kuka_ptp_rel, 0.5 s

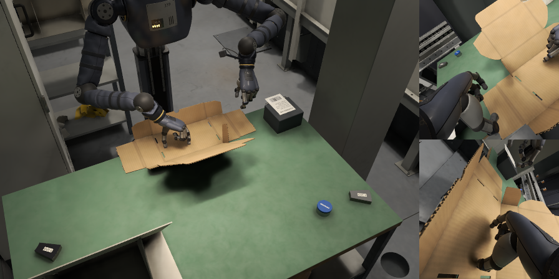R joints 25 30 -32 104 52 -68 -44, 525 -122 16, 29 -7 -96, 27 96 1, 52, tips 12 0 124, 13 92 125, 6 44 73, -10 41 65, -21 40 58. L joints 50 54 -59 119 49 -65 52, 505 160 106, -5 -20 -98, -98 21 0, 38, tips 15 -11 113, 15 -83 114, 6 -43 74, -10 -40 66, -22 -39 59. Torso joints 762. Base. Camera 1567 -478 1150, -63 30 -71, 43 90 0

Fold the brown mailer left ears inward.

R: GRIP(49.6)
L: PTP_REL {A1 -2.65, A2 -4.26, A3 -5.03, A4 10.60, A5 -15.58, A6 -4.24, A7 1.04}
L: GRIP(43.0)
L: SET_thumb({thumb_x 0.0, thumb_y 3.8, thumb_z 5.5})
L: SET_index({index_x 0.3, index_y -4.4, index_z 6.5})
